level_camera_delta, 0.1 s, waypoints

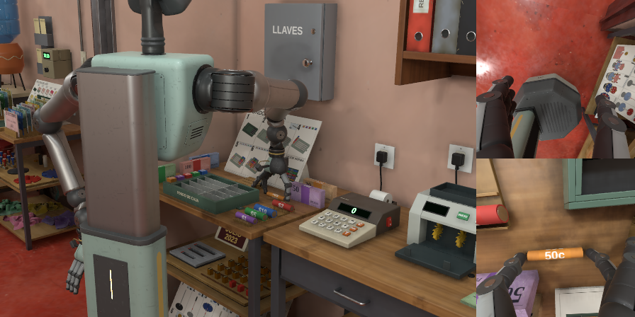R 141 699 2050, 0 100 0, -66 1 75, 97, tips 0 -58 145, 23 103 129, 0 57 146, -23 103 129. L -520 945 1834, 0 100 0, 68 0 74, 126, tips 0 76 145, 23 -74 147, 0 -74 147, -23 -74 147. Base. Camera 1518, 0 26 96, 100 0 0

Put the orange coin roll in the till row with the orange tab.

R500500500500499500501t500500500i500500501m500500500r500500500 L500500500500500500500 B500500500
